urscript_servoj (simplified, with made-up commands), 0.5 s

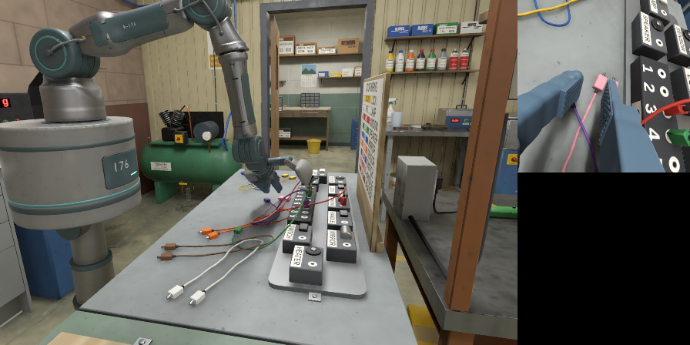R joints -8 69 103 106 46 -1, 564 250 917, 19 73 -66, 98 -12 16, 26. Torso joints 411. Base. Camera 735 -749 1237, -22 94 -25, 97 22 -2
servoj([-0.1428, 1.2010, 1.7913, 1.8464, 0.8049, -0.0238])
rq_move(180)
set_torso([0.411])
set_base([0.000, 0.000, 0.0000])

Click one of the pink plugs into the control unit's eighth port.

servoj([-0.2547, 1.2360, 1.8036, 2.2122, 0.7381, -0.1455])
